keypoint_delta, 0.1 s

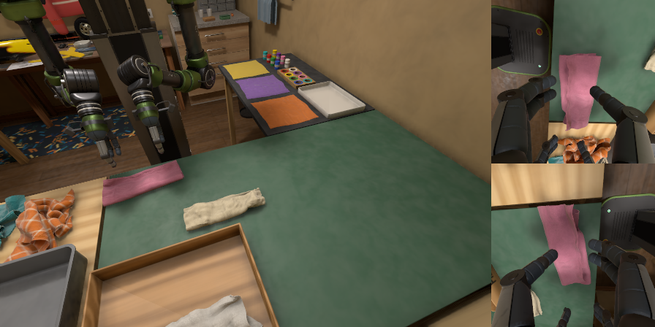R -452 478 535, 3 99 -10, -35 10 93, 46, tips 0 -32 145, 12 31 147, -12 31 146. L -315 476 595, 3 99 -10, 39 -10 -92, 50, tips 0 34 145, 12 -33 146, -12 -33 147. Base. Camera 600, -3 70 72, 100 4 0

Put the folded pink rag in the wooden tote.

R500508500502501496498501504t500499500i500501499m500501500 L499508501502501496497501503i500500500m500500500 B500500500
